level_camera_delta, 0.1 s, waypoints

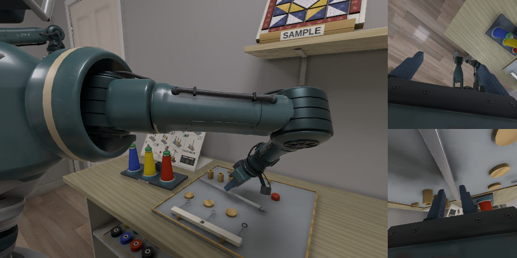R 136 368 647, -43 78 47, -74 0 -67, 28. L -581 -13 850, 0 100 0, 98 0 -20, 110. Base. Camera 1217, 0 22 98, 100 1 0

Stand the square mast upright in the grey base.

R500524500500499500500 L500500500 B500500500
